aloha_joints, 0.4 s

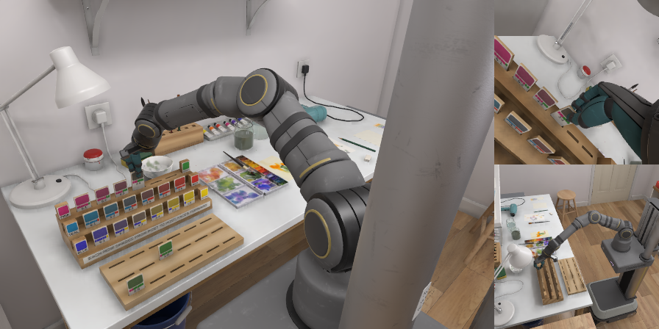R joints 21 62 40 67 -65 31 37, 685 25 131, 2 -3 -100, 100 2 2, 0, tips 13 33 104, 18 45 105, 4 46 106. Torso joints 563. Base. Camera -129 366 634, 64 -59 -49, -67 -75 2
[0.364, 1.077, 0.705, 1.165, -1.137, 0.540, 0.645, 0.00, 0.013, 0.033, 0.104, 0.018, 0.045, 0.105, 0.004, 0.046, 0.106, 0.563, 0.000, 0.000, 0.000]

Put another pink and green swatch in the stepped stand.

[0.364, 1.075, 0.703, 1.165, -1.131, 0.540, 0.641, 0.00, 0.014, 0.045, 0.100, 0.018, 0.039, 0.103, 0.004, 0.041, 0.104, 0.563, 0.000, 0.000, -0.001]
